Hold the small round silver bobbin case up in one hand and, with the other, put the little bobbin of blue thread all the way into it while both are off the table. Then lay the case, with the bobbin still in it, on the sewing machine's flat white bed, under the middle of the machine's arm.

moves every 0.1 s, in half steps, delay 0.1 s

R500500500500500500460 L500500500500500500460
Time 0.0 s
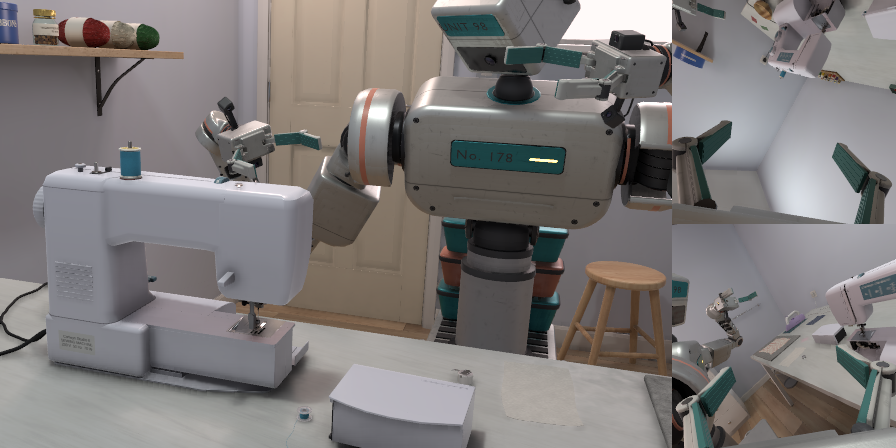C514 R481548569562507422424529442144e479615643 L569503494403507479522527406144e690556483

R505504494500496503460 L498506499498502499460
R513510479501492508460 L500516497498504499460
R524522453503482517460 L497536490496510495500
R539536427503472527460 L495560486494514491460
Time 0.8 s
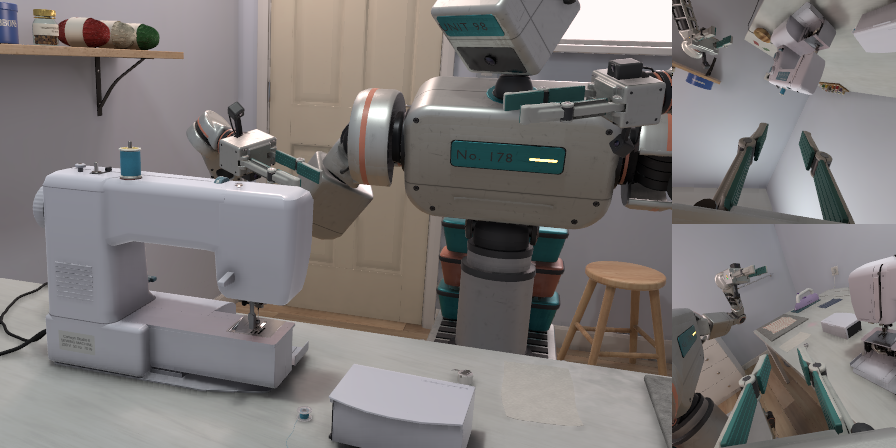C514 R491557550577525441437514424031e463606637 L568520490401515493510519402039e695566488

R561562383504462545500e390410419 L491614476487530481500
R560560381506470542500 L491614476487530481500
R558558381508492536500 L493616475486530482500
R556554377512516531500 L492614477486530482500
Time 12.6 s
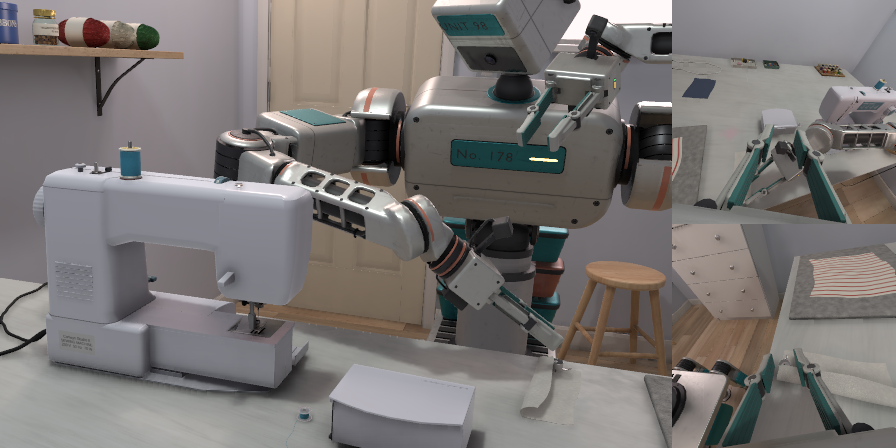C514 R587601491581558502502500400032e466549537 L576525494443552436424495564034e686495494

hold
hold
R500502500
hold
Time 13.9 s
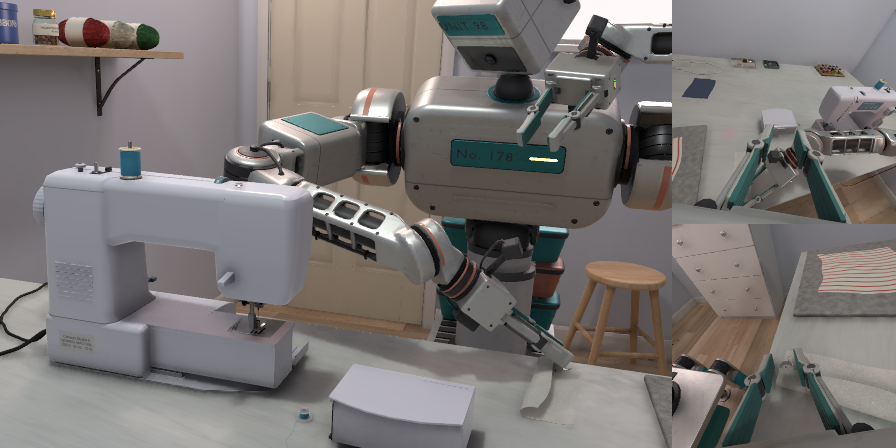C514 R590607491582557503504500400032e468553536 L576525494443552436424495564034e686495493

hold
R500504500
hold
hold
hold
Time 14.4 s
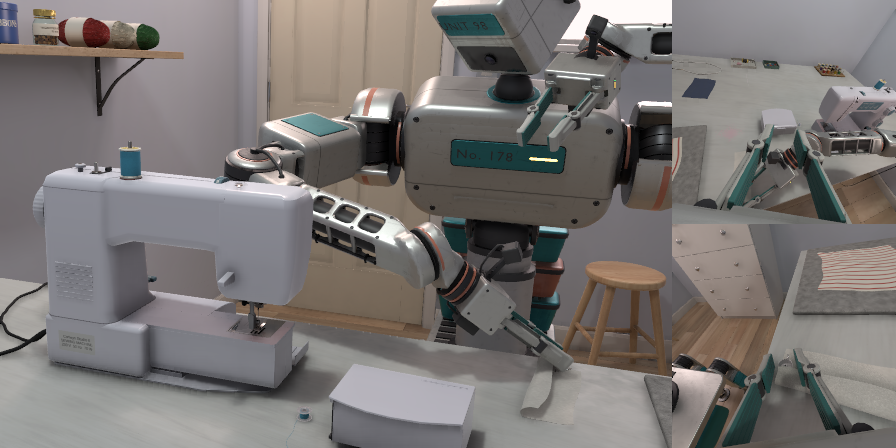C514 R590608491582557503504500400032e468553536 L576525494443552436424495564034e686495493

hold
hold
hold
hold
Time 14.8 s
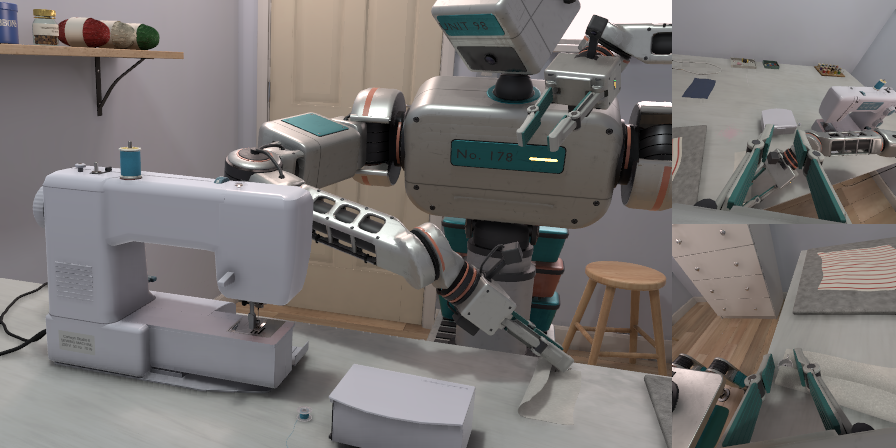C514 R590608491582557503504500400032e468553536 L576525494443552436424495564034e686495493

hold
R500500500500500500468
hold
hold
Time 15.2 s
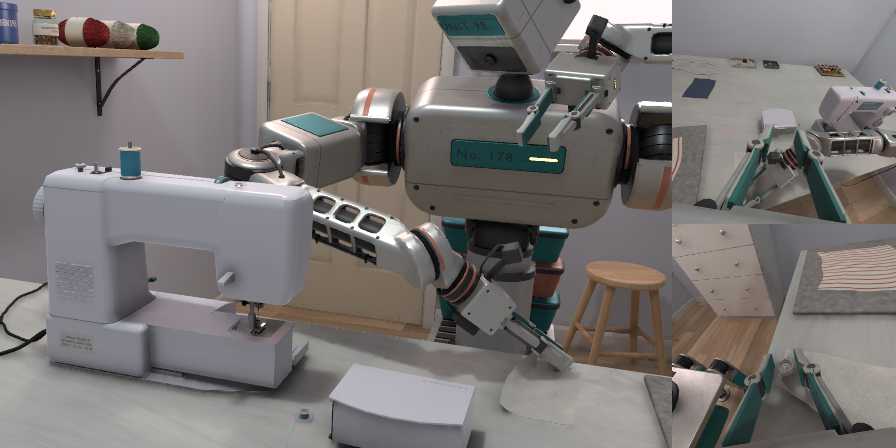C514 R590608491582557503504500400032e468553536 L576525494443552436424495564034e686495493

hold
hold
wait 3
R500492500
R498480499
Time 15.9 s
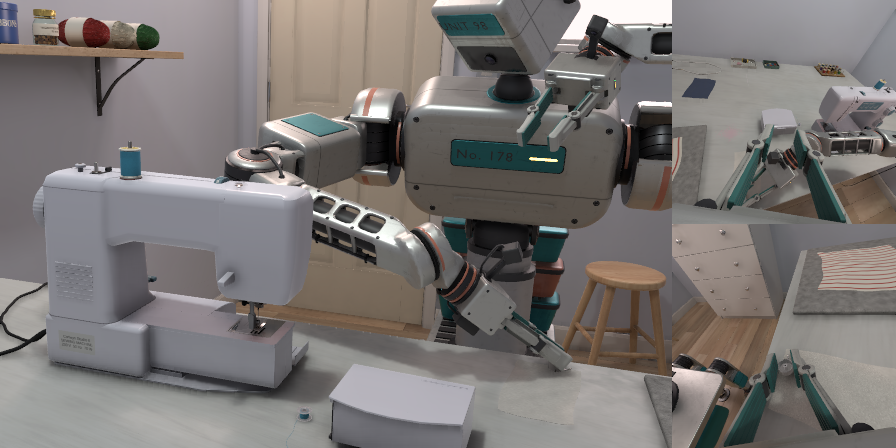C514 R590608491582557503504500400022e468553536 L576525494443552436424495564034e686495493

R489458495503502500500e492468501
R480438490507506500500e485456504
R464416481516512499500e476446512
R452402477521518498500
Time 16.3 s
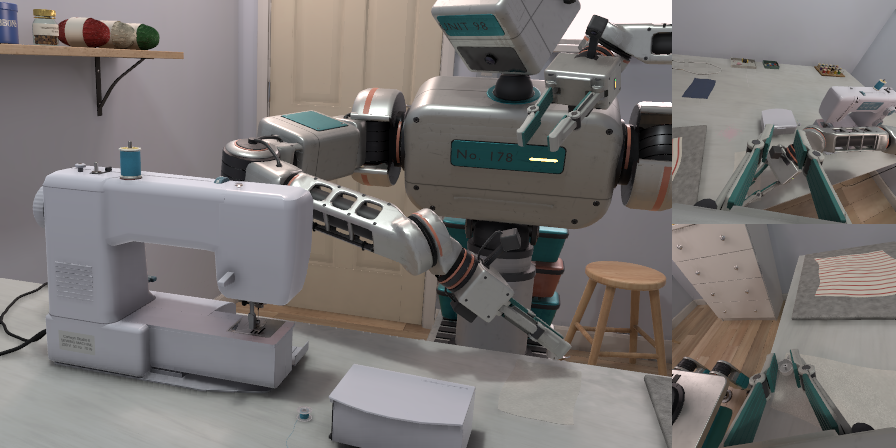C514 R587599490582557502500504400022e466547537 L576525494443552436424495564034e686495493

R441392476531526498500
R432392477538534498500
R429394482545540496500
R427396484550544497500
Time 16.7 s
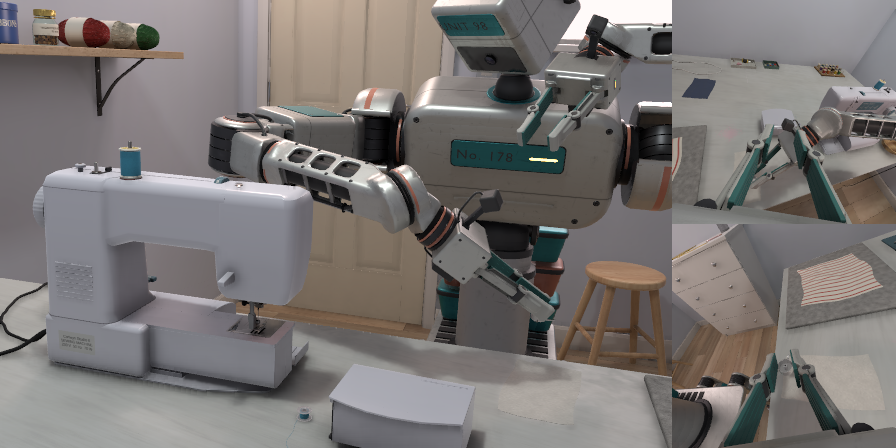C514 R577582486582557499483523404022e459537542 L576525494443552436424495564034e686495493

R426396485552546496500
R425396484552548496500
R425398484552548496500e472426549
R425398484552548496500e474430548 L497500500
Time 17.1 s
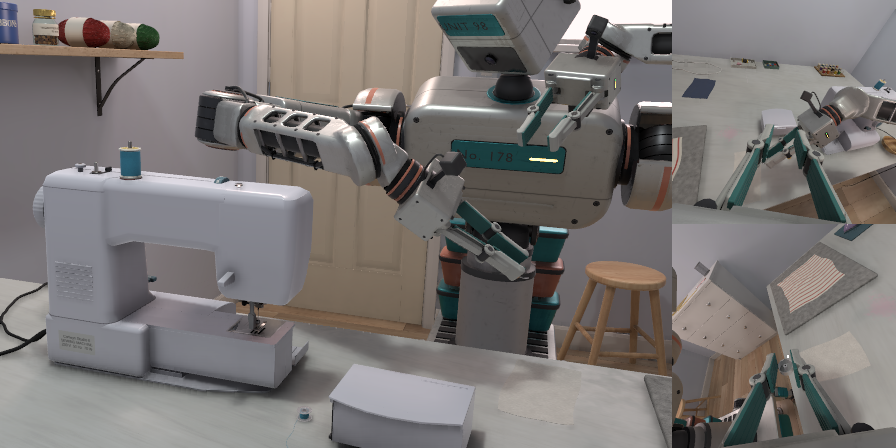C514 R564565483583556493460549423022e453526550 L576525494443552436424495564034e686495493

R426398485552546496500e481430546 L488500499
R426398485554546497500e487432545 L476500499
R426398485554548497500 L451498496
R425398487554548497500 L429498495
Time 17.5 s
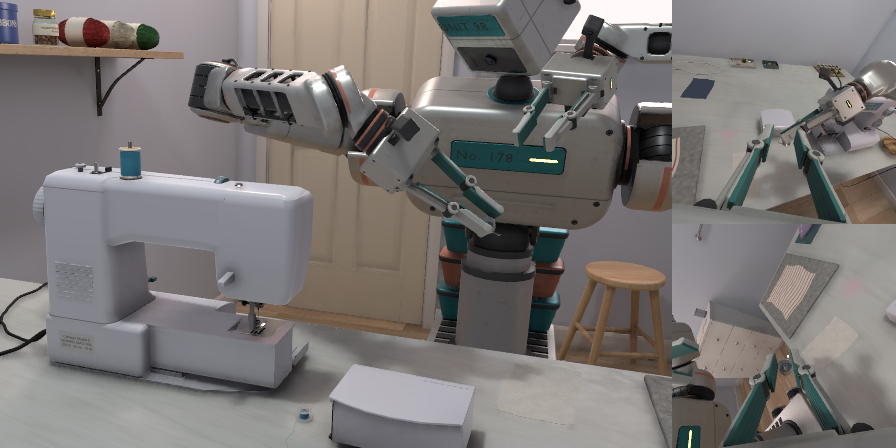C514 R552549481581558489444569454022e450515558 L572525494443552436424495564034e683494493

R426398485551548498500 L409498492
R428402487551546498500 L400500491
R440406491544540498500 L402500488e404494492
R455418497536532499500 L413500486
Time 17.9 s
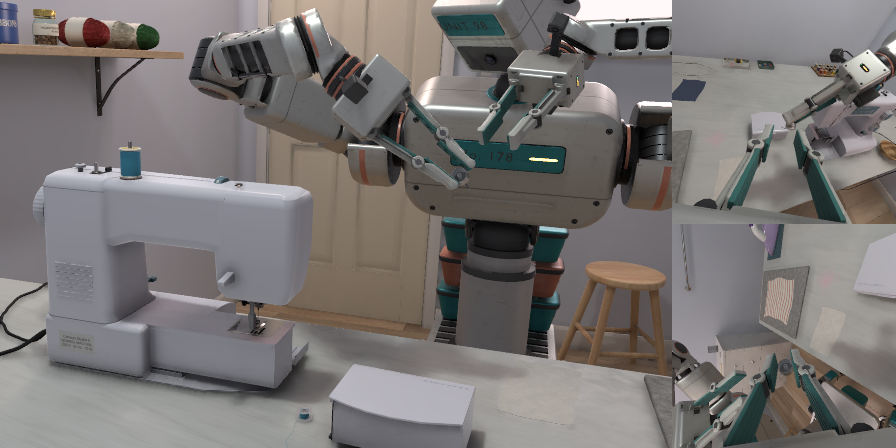C514 R541533479578560484438578491022e451505563 L557525492443552436423495564034e667491492

R473438503523520499500 L433502483
R488460503513512499500 L449504478
R496478502 L465506477
R500490503503502500500 L473508475
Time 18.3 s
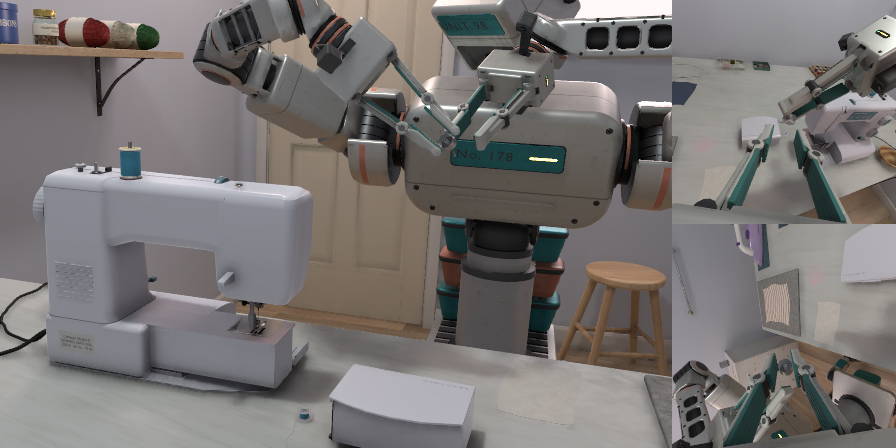C514 R537524479577562483438578505022e452501565 L547526489443552436424495564034e659492491

L481506476
L483506480
R500500500 L486504485
L492504491
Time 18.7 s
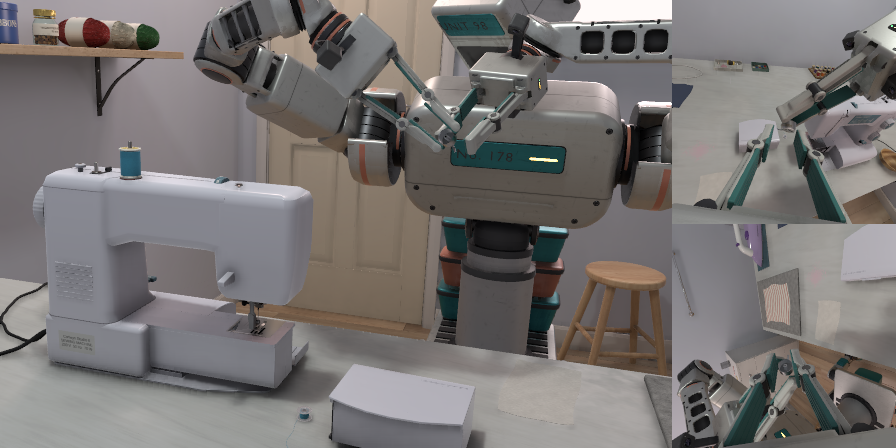C514 R537524479577562484438578506022e452500565 L544527485443552436424495564034e657494490

L496502495
hold
hold
hold
L498498503
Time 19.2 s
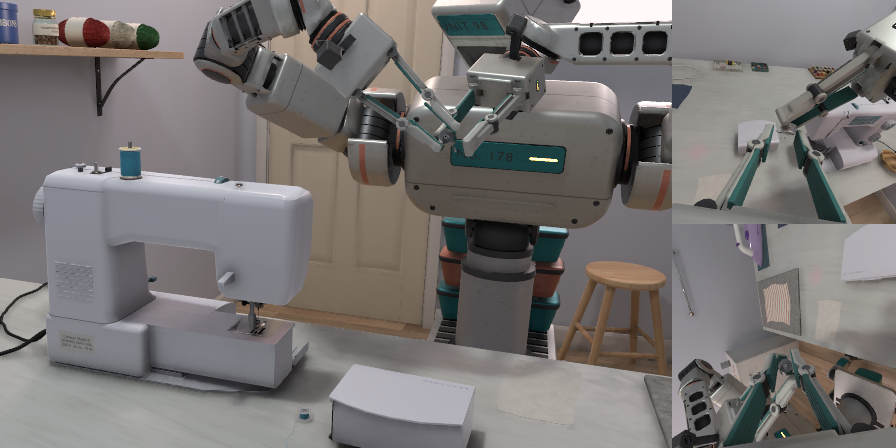C514 R537524479577562484438578506022e452500565 L544527485443552436424495564034e657494489

L495496506
L494496508
hold
L499498502
hold
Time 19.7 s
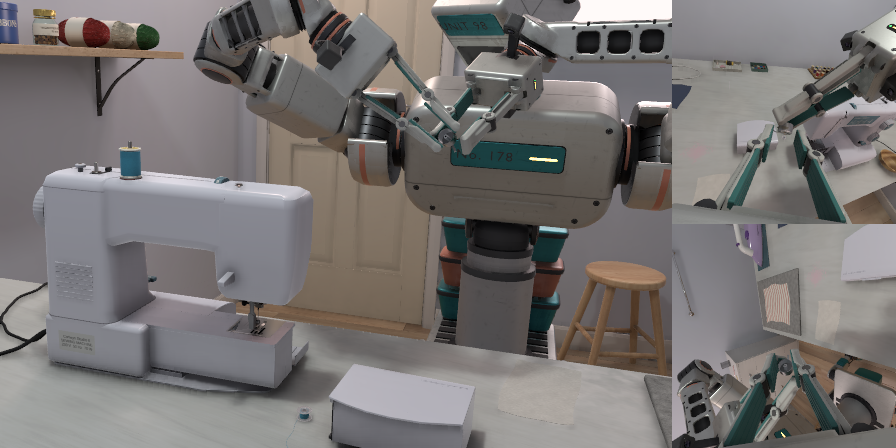C514 R537524479577562484438578505022e452500565 L543526486443552436424495564034e656494490

hold
L500500500500500500466
hold
hold
hold
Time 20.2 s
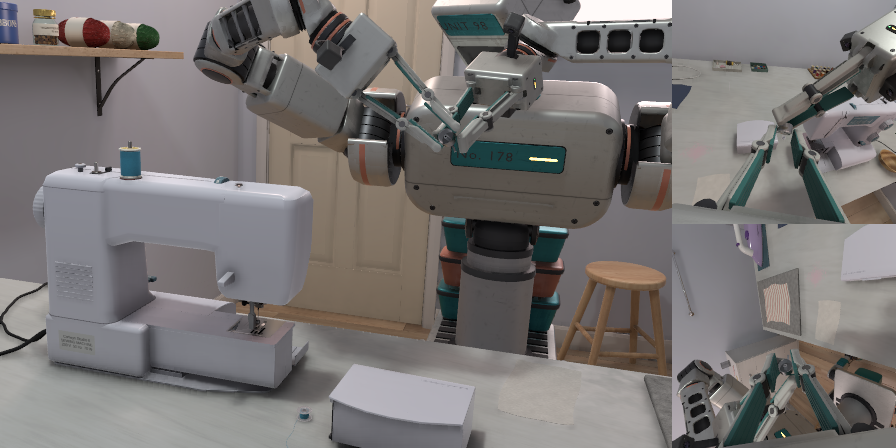C514 R537524479577562484438578506022e452500565 L543526486443552436424495564022e656494490

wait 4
R500500500500500500510
R500500500500500500506
hold
hold
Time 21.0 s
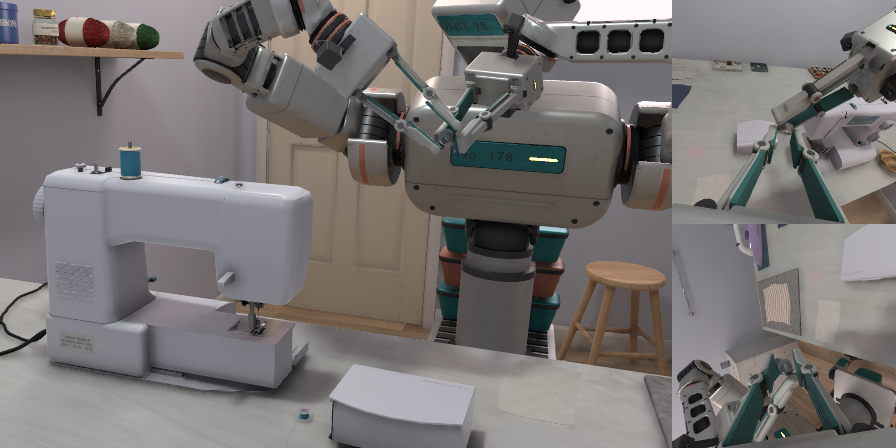C514 R537524479577562484438578505030e452500565 L543526486443552436424495564022e656494490

hold
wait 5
R497498498
R495496494
R487496483499502502500 L502500501
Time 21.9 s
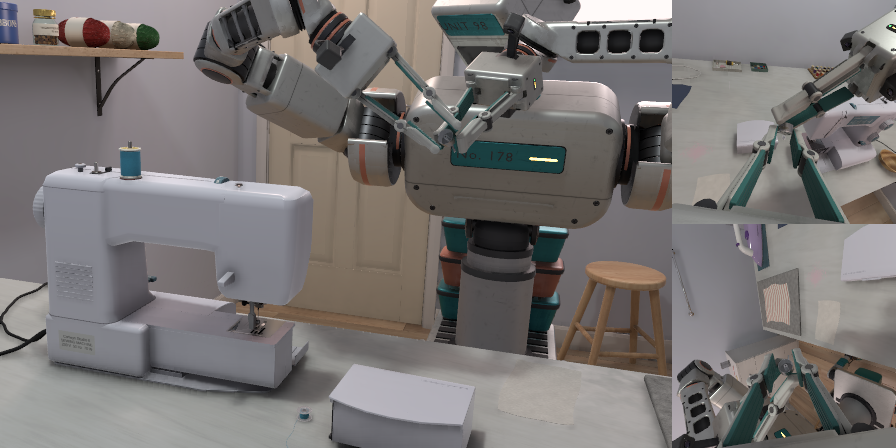C514 R537524479577562484438578506028e452500565 L543526486443552436424495564022e656494490

R480500470495506504500e508492496 L504500505
R476518455489516512500 L513502509
R479546440481528519500 L523502512499502502500
R487576431473538527500 L539504511499506502500
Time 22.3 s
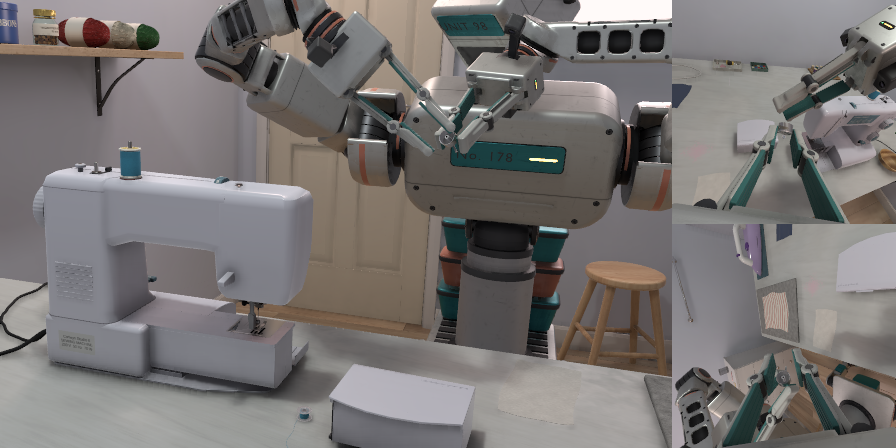C514 R534526473572565475435575506028e453499565 L545527487443551436424495565022e657493490

R494600424468546534500 L554506507498512503500
R496610428467550535500 L564510497496516505500
R495608439471550536500e538444503 L565512489497520508500
R492604454476548537500e562426493 L561514481496522509500
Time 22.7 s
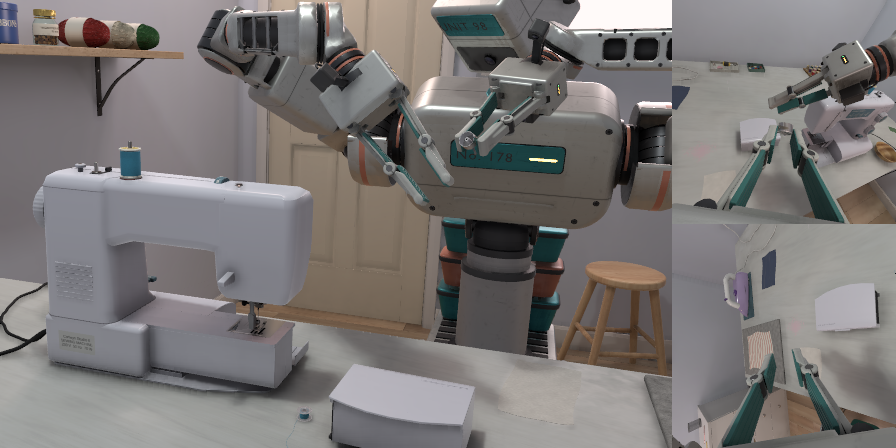C514 R532543460549570448424563513028e456494566 L554528487436549440429494570022e671499488

R485602469482548534500e580422482 L547518477496526509500
R480602480488546536500e585434468 L535524473495528511500
R474606488493548537500e577466450 L523534472493532512500
R464610491493550540500e565502429 L513546475492536514500
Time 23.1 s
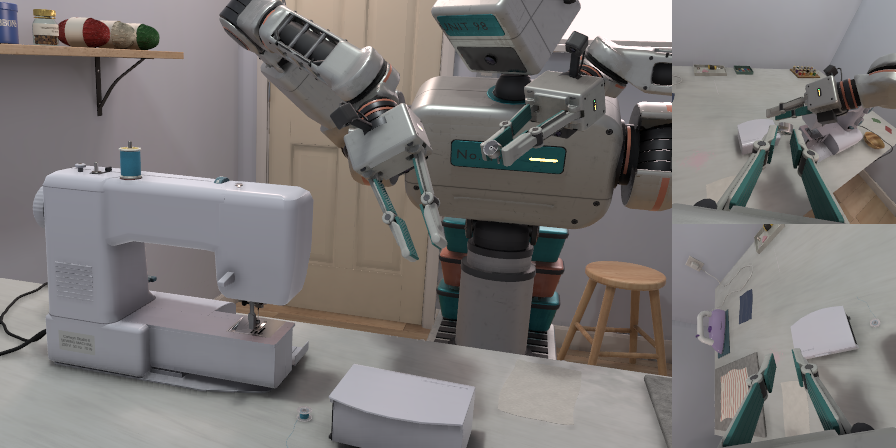C514 R529560456519572434418549530028e467484562 L561531483425543449441493581022e687513485

R453608500491544546500e552526422 L512560484491540516500
R438600509489536552500e538542424 L515570493490544517500
R422590525489522559500e521548438 L518572506490542517500
R410582538491512563500e517536453 L521566515491538516500
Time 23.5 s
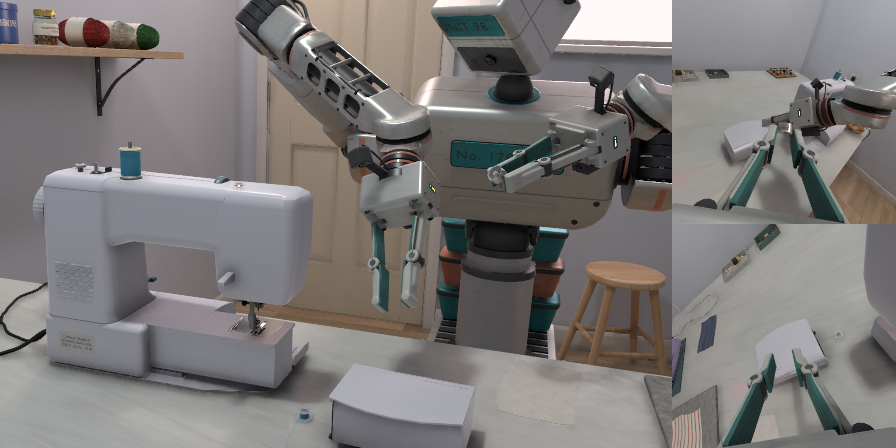C514 R520577457485570430415528545028e474489551 L563542481412534466462493592022e702532487

R406578537493506560500 L520554520493530512500
R412574525495502551500 L515540516496522509500
R426570503497500538500 L512524511
R441566479498500523500
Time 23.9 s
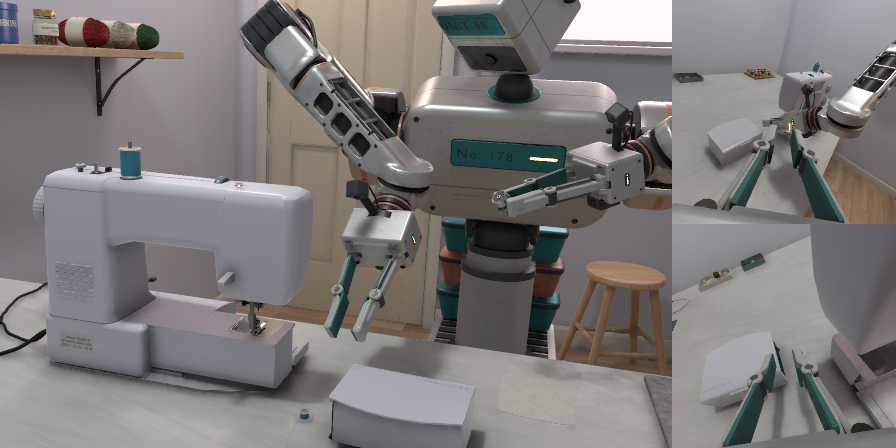C514 R506590461465560428411504546028e477494545 L566549484406527478476494597022e710541492

R451562462
R459556455e499548472
R468550456
R473542463
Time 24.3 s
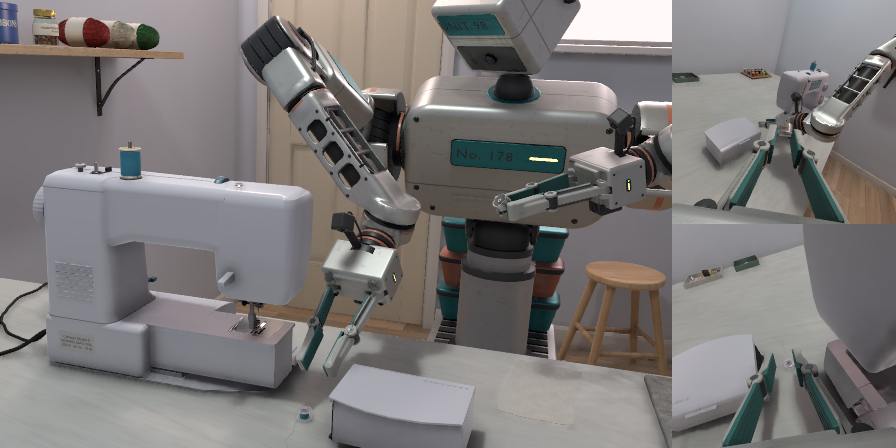C514 R499599455462558428411500546028e477502540 L566550484406527479476494597022e711541492

R481534471
R487522481
R492514487
hold
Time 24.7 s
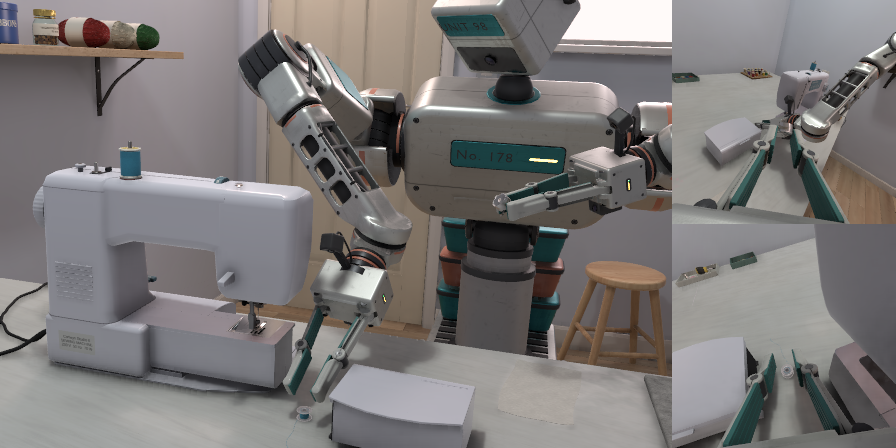C514 R496604451462558427411500546028e476506538 L566549484406527479476494597022e711541492

hold
hold
R500502500
R500506500
R500512500
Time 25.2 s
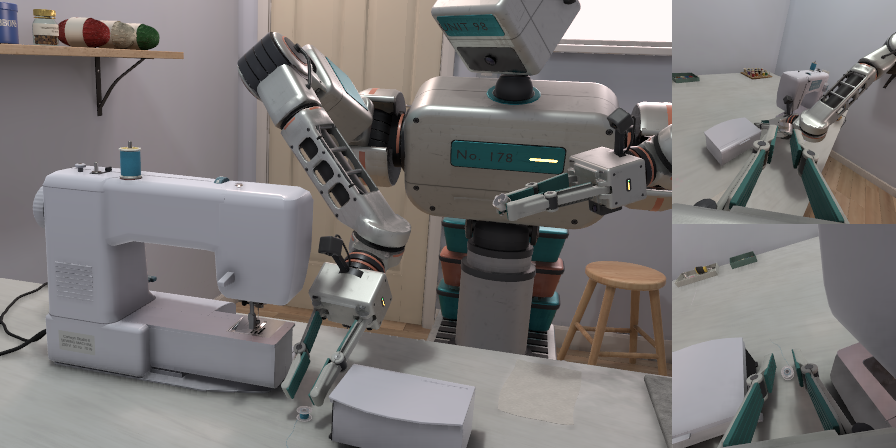C514 R496604450462558427411500546028e476507538 L566550484406527479476494597022e711541492

R500516500
R500520500
R500518500
R500516500
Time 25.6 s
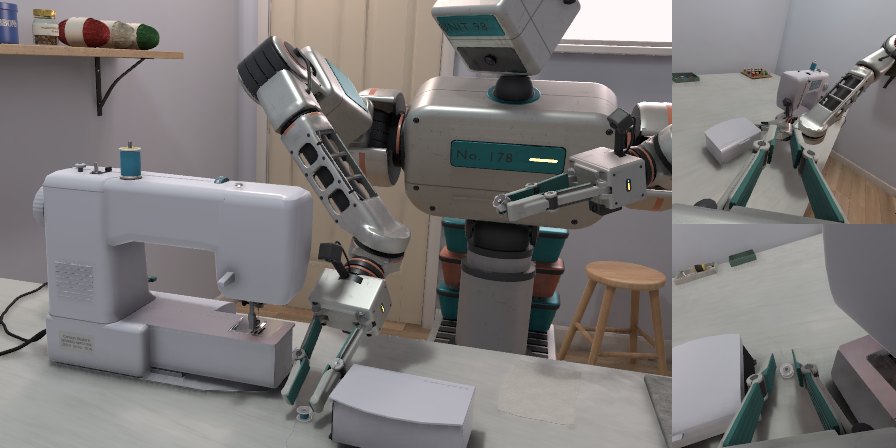C514 R496607450462557427411500546028e476509537 L566550484406527479476494597022e711541492

hold
hold
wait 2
R500500500500500500481
R500502503
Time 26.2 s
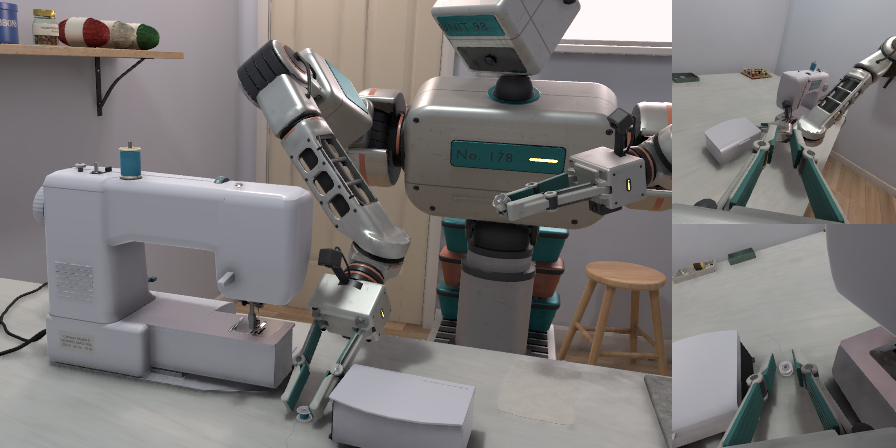C514 R496608450462557427411500546028e476510536 L566550484406527479476494597022e711541492

hold
hold
hold
hold
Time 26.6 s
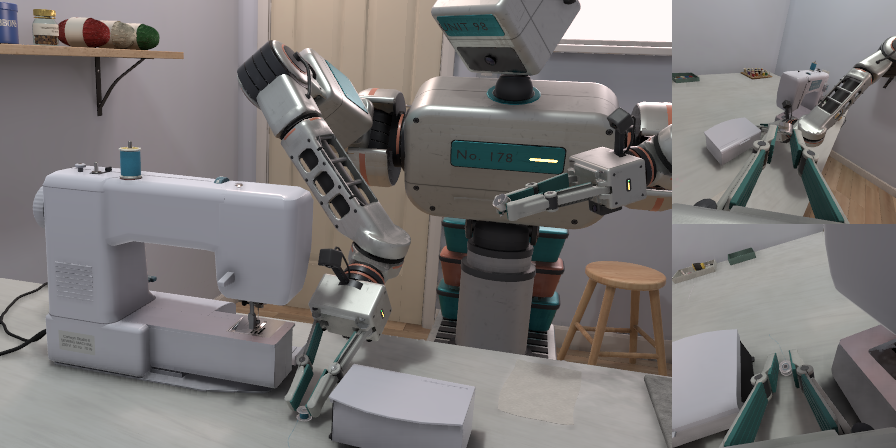C514 R496608450462557427411500546018e476510536 L566550484406527479476494597022e711541492

hold
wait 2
R500494503
R504484508e506480505
R513462519
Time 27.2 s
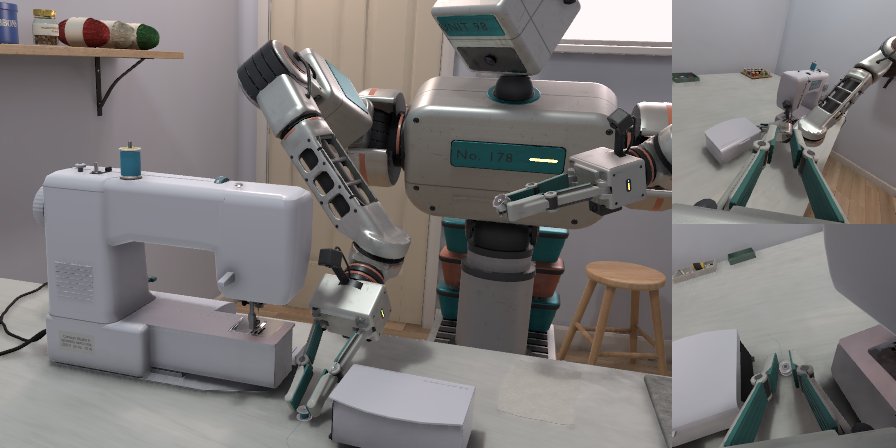C514 R496608451462558427411500546018e476509537 L566550484406527479476494597022e711542492

R522440534
R533420549500500497500
R542410561500500493500e492426548
R554400562501496478500e457442568
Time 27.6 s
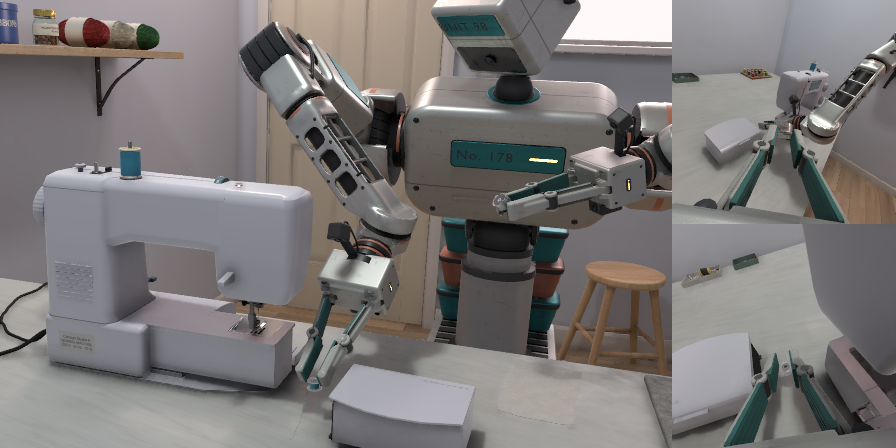C514 R501597458463558427411502546018e476500542 L566550484406527479476494597022e711541492

R563394559500492463500e425464589
R573390553499490447500e387502603
R577386547497486436500e377526610 L497500500
R580384544497484430500 L490500503
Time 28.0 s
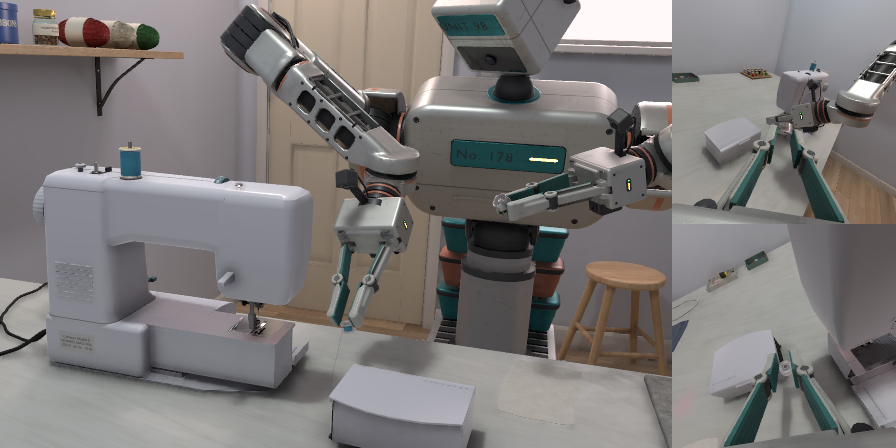C514 R512579467481565426412523542018e462496556 L566550484406527479476494597022e711541492

R576382541496484428500 L479500505
R571384542500484426500 L463500510
R566388541501484424500e428548591 L453500513
R563390539504484424500e436550580 L455500514
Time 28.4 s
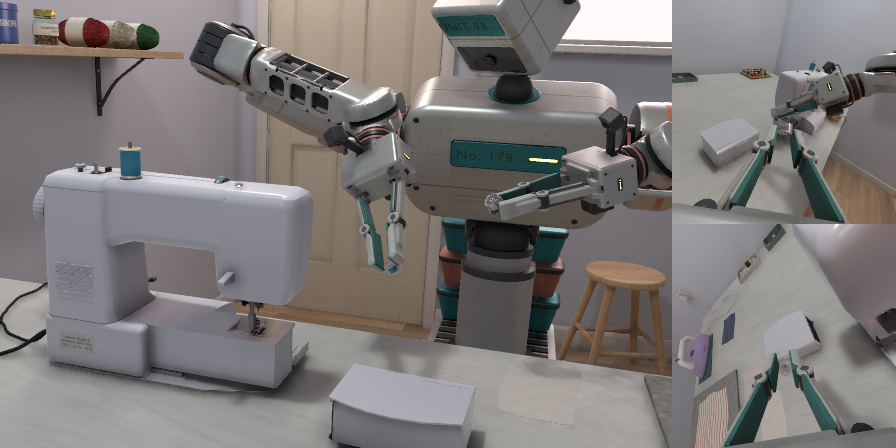C514 R524561474514565426425556536018e447503572 L561550485406528479476494597022e706542489

R560392539504484424500e446552570 L463500513
R557406537504486431500e457550555 L478498509
R552426531503488442500e470540537 L489500505
R542456521501490461500
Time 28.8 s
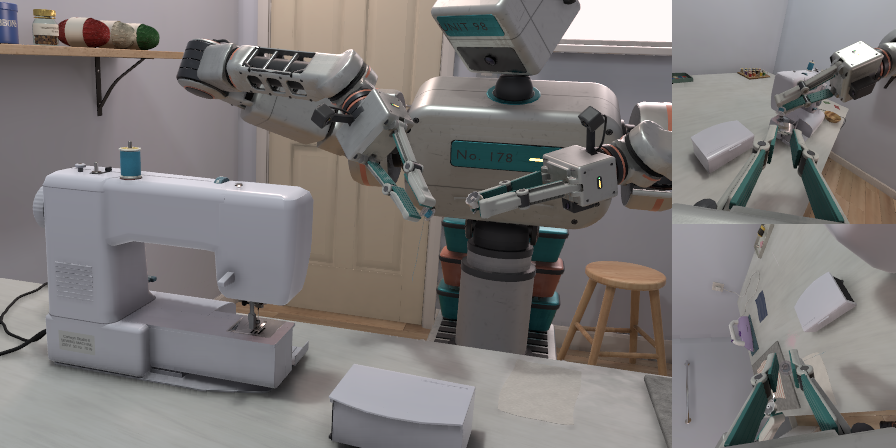C514 R533546481543556429449580533018e440510581 L556550487406527479476494597022e700543486

R529480514502494477500
R517494507
hold
hold
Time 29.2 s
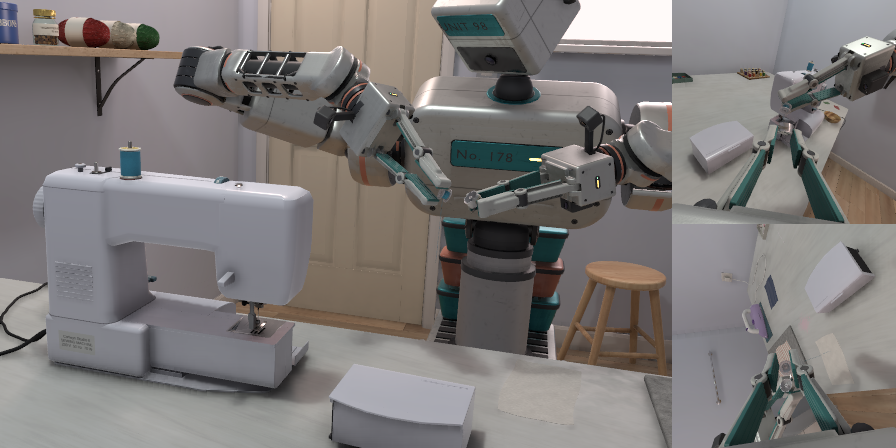C514 R537543483550552431456584532018e439512582 L556550487406527479476494597022e700543486

L500500500
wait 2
R512498504
R524496508
R536494512
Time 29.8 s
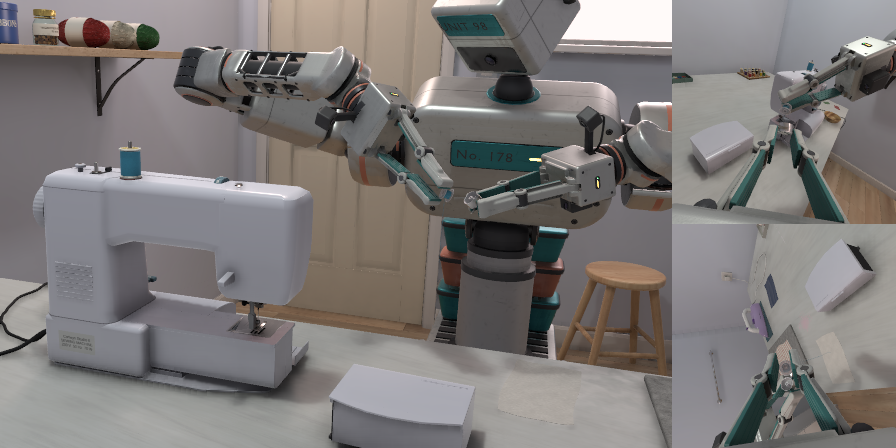C514 R538543483550552431456584532018e439512581 L556550487406527479476494597022e700543486

R541496512
R535500513
R526506509
R515506506
